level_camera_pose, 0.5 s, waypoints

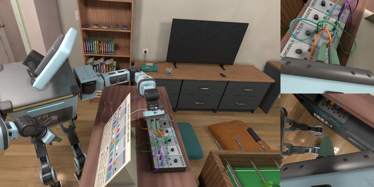R -377 721 613, 33 85 41, 78 1 -63, 0. L 135 694 671, 18 77 -62, -96 0 -29, 9. Base. Camera 781, 4 55 83, 100 -7 0
R406680403533585541578501437000 L534674418518577438404500471009 B500500500

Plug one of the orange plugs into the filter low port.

L534674418518577438404500471000
